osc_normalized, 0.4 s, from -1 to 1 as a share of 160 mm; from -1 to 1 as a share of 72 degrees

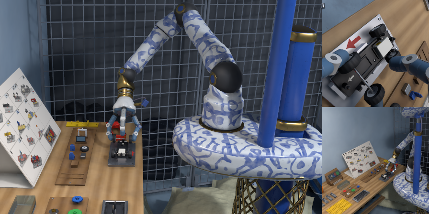R 410 -48 67, 0 71 -71, 86 36 36, 65, tips 0 -46 147, 24 14 144, -40 26 147. Base. Camera 317 1403 765, -3 -93 -37, -100 1 5

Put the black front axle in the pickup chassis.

[-0.003, -0.009, -0.017, -0.002, 0.007, 0.000, 0.30, 0.000, 0.000, 0.000, 0.000, 0.000, 0.000, -0.009, 0.000, 0.002, 0.000, 0.000, 0.000]
